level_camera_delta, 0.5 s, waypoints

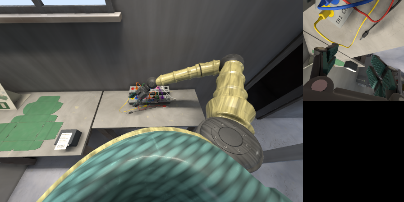R -153 692 493, -69 69 -23, 42 12 -90, 80. Base. Head -30 54. Camera 836, 0 81 58, 100 0 0

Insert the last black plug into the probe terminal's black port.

R471560468477521526500 B500500500 E501499
